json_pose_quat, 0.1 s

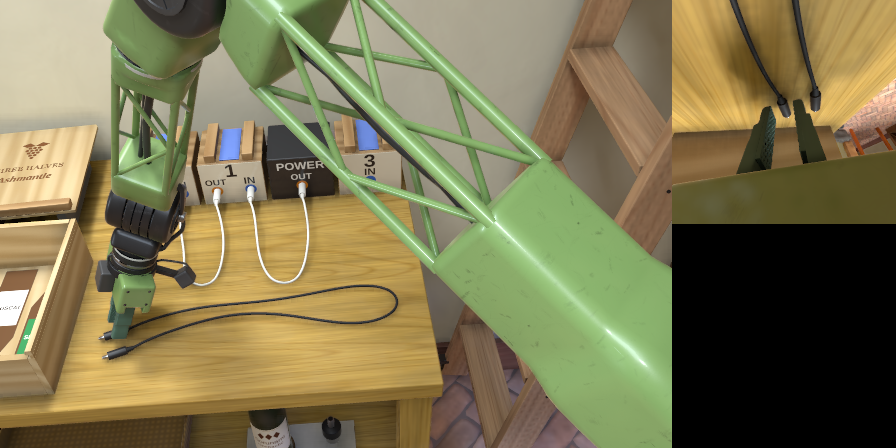R 908 215 864, 14 39 -91, -94 34 0, 25. Base. Camera 141 390 1697, 57 -47 -68, -67 -74 -5
{"arm": {"position": [0.908, 0.215, 0.864], "rotation": [0.174, -0.560, 0.801, 0.121], "gripper": 0.025}, "base": [0.000, 0.000, 0.000]}

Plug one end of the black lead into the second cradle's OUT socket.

{"arm": {"position": [0.910, 0.219, 0.853], "rotation": [0.175, -0.558, 0.802, 0.119]}}
